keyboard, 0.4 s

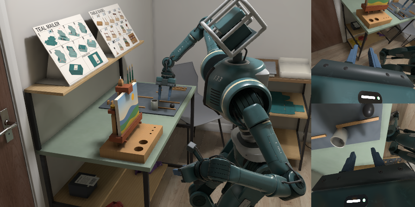R 30 734 1794, -14 95 -28, 96 6 -27, 46. L 70 668 967, -48 48 73, 83 1 55, 32. Base. Camera 835, -1 39 92, 100 3 0

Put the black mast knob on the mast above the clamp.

R> d35 f26 w49 i12 e2 l6
